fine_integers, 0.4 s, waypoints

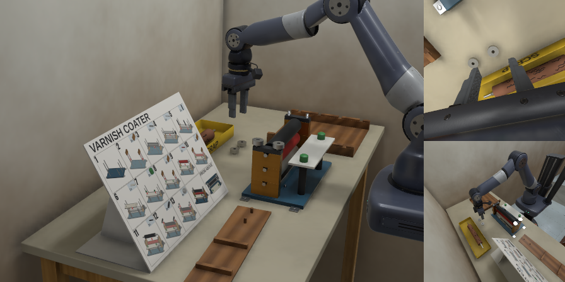R 611 -95 141, 0 1 -100, 25 97 1, 46. Base. Camera 14 1480 705, 37 -85 -37, -92 -40 2
61134,-9466,14142,-3884,-31164,-93,4585,0,0,0

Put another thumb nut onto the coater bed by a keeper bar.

62077,-10391,5314,3843,-31236,20,4585,-6,8,-3
